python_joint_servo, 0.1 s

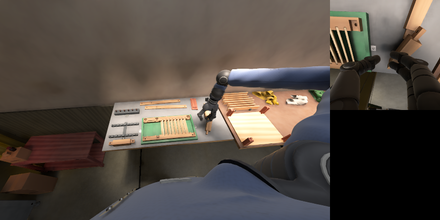R joints 87 73 -110 117 -70 -3 -127, 534 -468 102, -9 11 -99, -19 -98 -9, 24, tips 0 -24 176, 15 22 178, -15 23 178. Torso joints 927. Base. Head -15 50. Camera 129 -30 837, 61 -16 -77, -26 -97 -1
arm.servo_j([1.524, 1.280, -1.919, 2.044, -1.221, -0.052, -2.222])
arm.gripper.move(0.024)
arm.move_thumb(0.000, -0.024, 0.176)
arm.move_index(0.015, 0.022, 0.178)
arm.move_middle(-0.015, 0.023, 0.178)
torso.move(0.927)
base.move(0.000, 0.000, 0.000)
head.move(-0.264, 0.881)

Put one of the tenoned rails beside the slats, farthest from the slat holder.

arm.servo_j([1.519, 1.294, -1.919, 2.067, -1.211, -0.100, -2.174])
arm.gripper.move(0.028)
arm.move_thumb(0.000, -0.026, 0.176)
arm.move_index(0.015, 0.025, 0.178)
arm.move_middle(-0.015, 0.025, 0.178)
